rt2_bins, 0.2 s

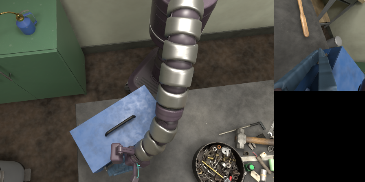R 801 205 120, 61 -26 -74, 41 -70 58, 0. Camera 729 275 1134, -27 -20 -94, -61 79 1

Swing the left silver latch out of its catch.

0 130 127 121 127 127 127 255
